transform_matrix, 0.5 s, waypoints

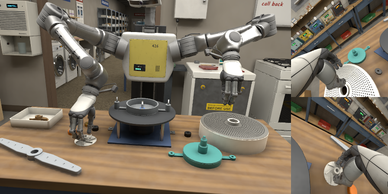R 661 -202 852, -1 0 -100, 94 -35 0, 36, tips 14 24 134, 25 75 136, 6 77 135, -11 43 71. L 581 325 993, 0 0 -100, -100 0 0, 39, tips 14 -23 134, 26 -78 135, 7 -78 135, -11 -43 71. Base. Camera 1382 57 1245, -95 -5 -31, -6 100 4
right matrix: 0.346 0.938 -0.005 0.661 0.938 -0.346 -0.004 -0.202 -0.006 -0.004 -1.000 0.852; gripper: 0.036; thumb: 0.014 0.024 0.134; index: 0.025 0.075 0.136; middle: 0.006 0.077 0.135; ring: -0.011 0.043 0.071
left matrix: 0.003 -1.000 -0.004 0.581 -1.000 -0.003 0.000 0.325 0.000 0.004 -1.000 0.993; gripper: 0.039; thumb: 0.014 -0.023 0.134; index: 0.026 -0.078 0.135; middle: 0.007 -0.078 0.135; ring: -0.011 -0.043 0.071
base: 0.000 0.000 0.000

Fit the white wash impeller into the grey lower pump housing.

right matrix: 0.346 0.938 -0.004 0.662 0.938 -0.346 -0.003 -0.201 -0.004 -0.003 -1.000 0.845; gripper: 0.021; thumb: 0.016 0.030 0.134; index: 0.025 0.064 0.135; middle: 0.006 0.069 0.135
left matrix: 0.003 -1.000 -0.004 0.581 -1.000 -0.003 -0.001 0.325 0.001 0.004 -1.000 0.993; thumb: 0.014 -0.024 0.134; ring: -0.010 -0.043 0.071
